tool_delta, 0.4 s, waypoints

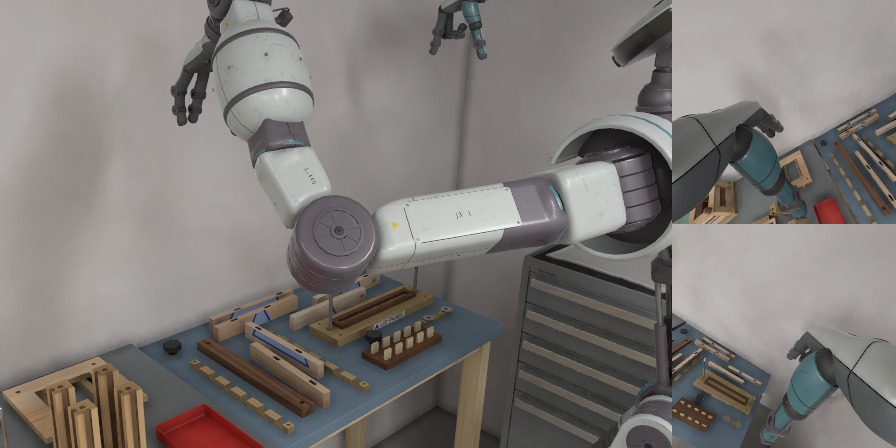R 293 156 1721, 1 100 0, -72 1 69, 83, tips 21 -14 152, 22 125 154, 8 55 93. L -221 253 1268, 1 100 0, 72 0 -69, 119, tips 21 14 152, 30 -130 154, 6 -130 154. Base. Camera 894, 1 33 94, 100 -3 0

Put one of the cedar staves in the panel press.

R499496496499500500501t500500500i500504498m500500500 L501504496500500500500 B565533498
